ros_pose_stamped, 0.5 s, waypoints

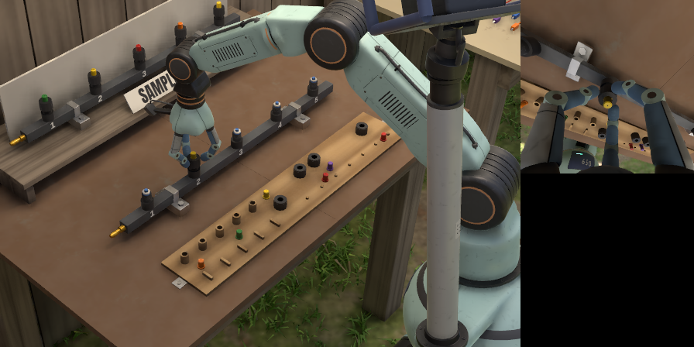R 566 141 898, 0 0 -100, 0 -100 0, 29, tips 0 -22 145, 22 3 145, -13 20 145. Base. Camera -495 1148 2109, 49 -57 -65, -75 -66 2
pose: {position: {x: 0.5657, y: 0.1410, z: 0.8978}, orientation: {x: -1.000, y: 0.002, z: 0.000, w: 0.002}}
gripper: {position: 0.0292}
thumb: {thumb_x: 0.0000, thumb_y: -0.0224, thumb_z: 0.1451}
index: {index_x: 0.0218, index_y: 0.0031, index_z: 0.1452}
middle: {middle_x: -0.0129, middle_y: 0.0196, middle_z: 0.1448}
base: {forward: 0.0000, left: 0.0000, turn_left: 0.000}

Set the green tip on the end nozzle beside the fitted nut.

pose: {position: {x: 0.5483, y: 0.1456, z: 0.9328}, orientation: {x: -1.000, y: -0.001, z: 0.000, w: 0.002}}
gripper: {position: 0.0315}
thumb: {thumb_x: 0.0000, thumb_y: -0.0238, thumb_z: 0.1461}
index: {index_x: 0.0213, index_y: 0.0097, index_z: 0.1459}
middle: {middle_x: -0.0196, middle_y: 0.0150, middle_z: 0.1458}
base: {forward: -0.0005, left: 0.0002, turn_left: 0.000}
